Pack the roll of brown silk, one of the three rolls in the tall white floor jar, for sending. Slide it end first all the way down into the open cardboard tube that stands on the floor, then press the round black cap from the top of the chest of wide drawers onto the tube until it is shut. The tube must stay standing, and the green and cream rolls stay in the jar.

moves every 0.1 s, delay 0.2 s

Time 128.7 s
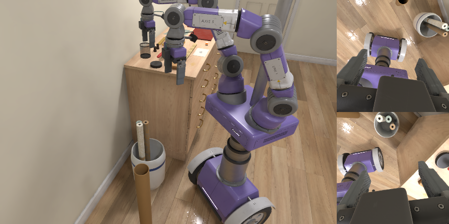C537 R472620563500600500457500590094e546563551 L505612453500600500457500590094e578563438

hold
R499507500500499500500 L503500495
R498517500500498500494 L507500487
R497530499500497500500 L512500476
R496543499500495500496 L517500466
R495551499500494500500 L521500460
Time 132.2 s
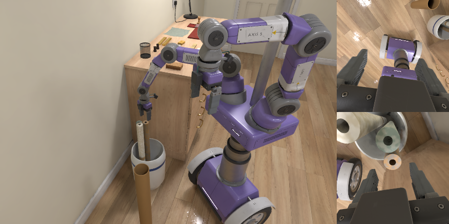C537 R462752561500600500427500569062e503631553 L528612408500600500457500590094e602558422

R500517500
R500515500
R500513500
R500508500
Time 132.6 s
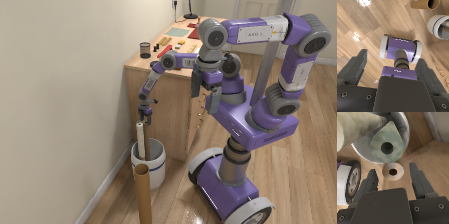C537 R462761561500600500427500569062e503640553 L528612408500600500457500590094e602558422

hold
hold
R500500500500500500460
R500500500500500500460
R500500500500500500460
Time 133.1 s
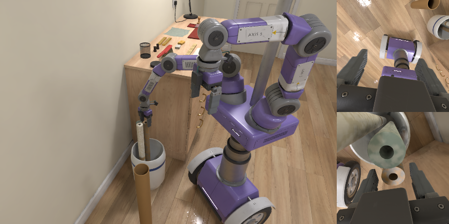C537 R462763561500600500427500569062e503642553 L529612408500600500457500590094e602558422

R500500500500500500460
R500500500500500500460
R500500500500500500490
R500500500500500500490
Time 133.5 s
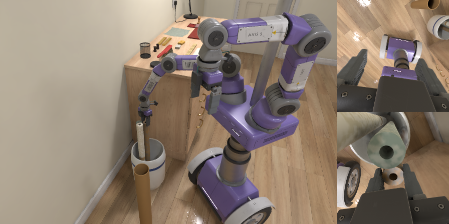C537 R462763561500600500427500569036e503642553 L528612408500600500457500590094e602558422

R500500500500500500490
R500500500500500500490
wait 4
R500498500 L500498500
R500493500e500493500 L500493500e500494500
R500486500e500486500 L500487500e500486500
R500480500e500480500 L501481500e500480500
R500475500e499475500 L501476500e500479500
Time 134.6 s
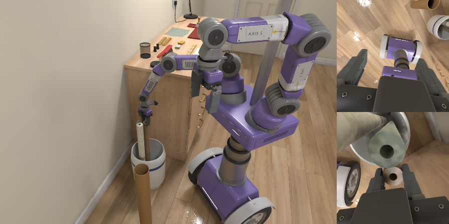C537 R462761561500600500427500569036e503639553 L528610408500600500457500590094e602555422

R500473500e499473500 L500475500e499479500
R500475500e500475500 L500477499e499479500
R500478500e500478500 L500479500e500479500
R499480500e500480500 L500480500e500479500
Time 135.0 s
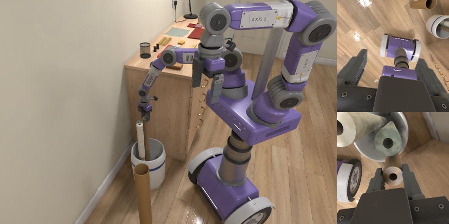C537 R462750561500600500427500569036e503628553 L529599408500600500457500590094e602546422

R500479500e500479500 L500479500e500479500
R500479500e500479500 L500479500e500479500
R500479501e500479500 L500480500e500479500
R500479500e500479500 L500480500e500479500
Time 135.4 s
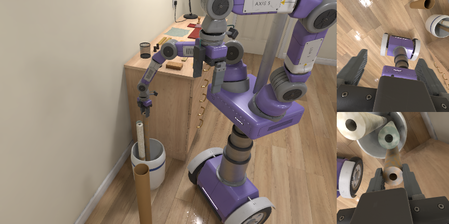C537 R462741561500600500427500569036e503619553 L528590408500600500457500590094e602536422

R500478500e500478500 L500479500e500479500
R500480500e500480500 L500481500e500479500
R500486500e501486500 L501486500e501480500
R500493500e501494500 L501493500e501488500
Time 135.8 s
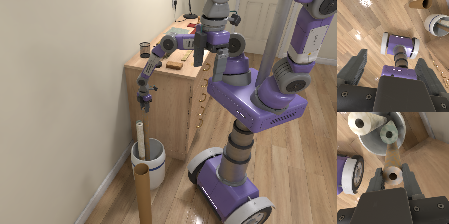C537 R462732561500600500427500569036e503610553 L528581408500600500457500590094e602527422

hold
hold
hold
hold
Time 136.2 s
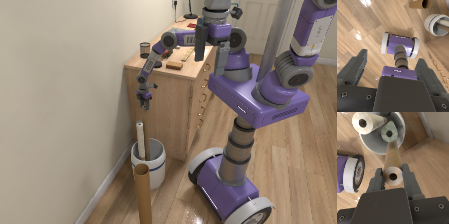C537 R462729561500600500427500569036e503609553 L529578408500600500457500590094e602524422

R500489500 L500500500
R500477500
R500464500
R500455500
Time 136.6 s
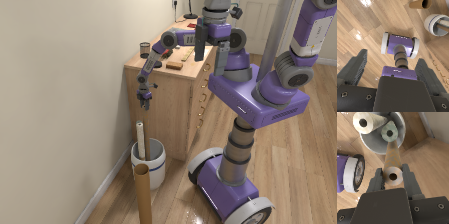C537 R462726561500600500427500569036e503604553 L528578408500600500457500590094e602524422

R500449499
R500447499
R500447499
R500447500
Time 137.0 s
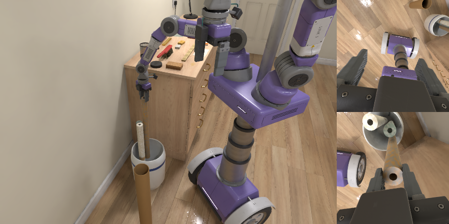C537 R462706561500600500427500569036e504583553 L529578408500600500457500590094e602524422

R500447500
R500447501
R499447500
R499447500
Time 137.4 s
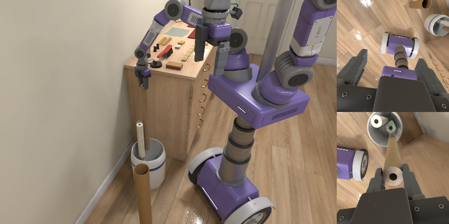C537 R462683561500600500427500569036e511565553 L529578408500600500457500590094e602524422

R499447500
R500447500
R500447500
R500447500
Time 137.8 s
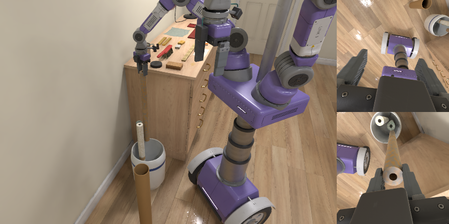C537 R462659561501600500427500569036e519551552 L529578408500600500457500590094e602524422

R499447500
R499447500
R499447500
R500447499
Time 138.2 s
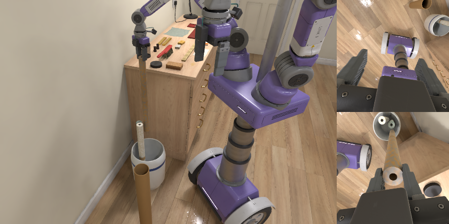C537 R462636561501600500428501569036e528541552 L529578408500600500457500590094e602524422

R500447500
R499449497
R499456486
R500465471
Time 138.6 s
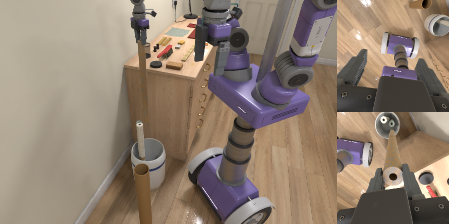C537 R462612561501600500427501569036e534536551 L529578408500600500457500590094e602524422

R501480458
R502493450
R502498447
R502499447
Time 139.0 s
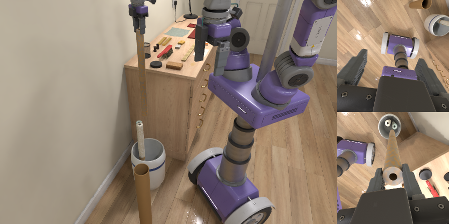C537 R462600547500600501428499569036e537533546 L529578408500600500457500590094e602524422

R502499447
R502499446
R502499447499500500500
R502499447
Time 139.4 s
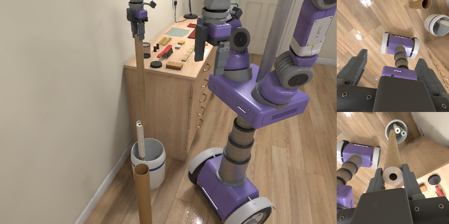C537 R463600523500600501427500569036e535532539 L529578408500600500457500590094e602524422

R502499448
R502499447
R502499447
R502499447
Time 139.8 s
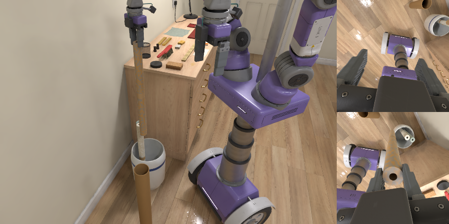C537 R464599500500600500428500569036e531534530 L529578408500600500457500590094e602524422

R502499447
R502499447
R502498447
R502498448
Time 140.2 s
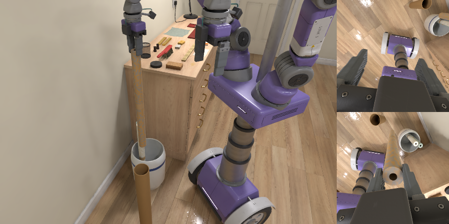C537 R465599476500600500428500569036e526539516 L529578408500600500457500590094e602524422

R501499450
R501500453
R501500463
R501499476
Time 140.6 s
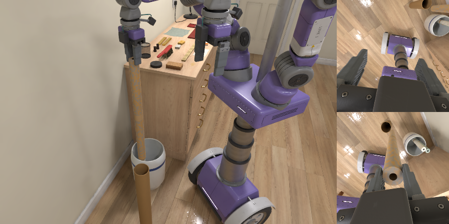C537 R466599454501600500427500569036e522549499 L529578408500600500457500590094e602524422

R501499489
hold
hold
hold
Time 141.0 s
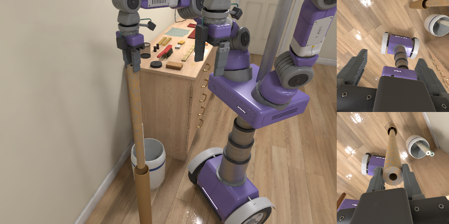C537 R466599445500600500428500569036e522553493 L529578408500600500457500590094e602524422

hold
R500503500e500505498 L500503500e500504500
R500509500e500511498 L500510500e500510500
R500516500e500517499 L500516500e500517500
